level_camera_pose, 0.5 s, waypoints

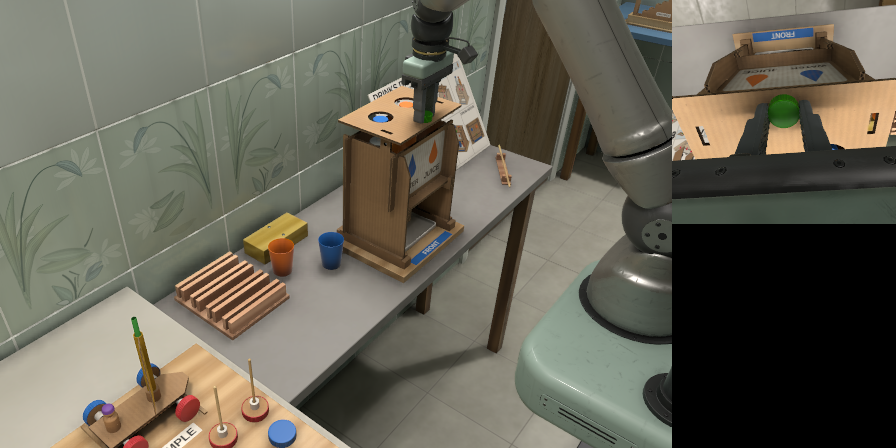R 176 544 1155, 0 100 0, -64 0 -76, 29. Base. Camera 881, 0 58 82, 100 0 0
R544636539500600500436500424029 B500500500

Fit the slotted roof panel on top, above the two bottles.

R544639539500600500436500423000
